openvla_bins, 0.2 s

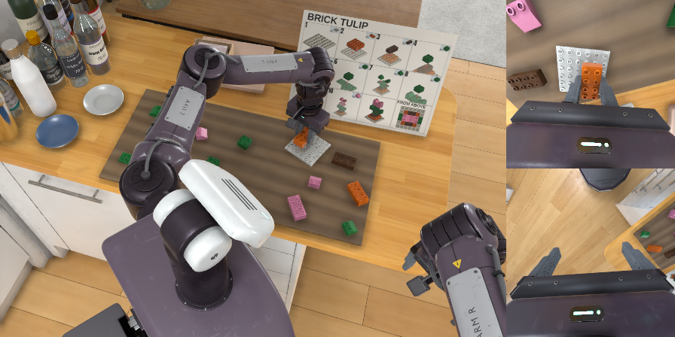R 320 219 873, 0 54 84, -56 -70 45, 110. L 146 -95 1392, 0 54 84, -77 -54 34, 30. Base. Camera 1176, 0 -54 -84

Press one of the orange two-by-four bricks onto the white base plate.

128 128 128 128 128 128 255 128 128 128 128 128 128 45 128 128 128
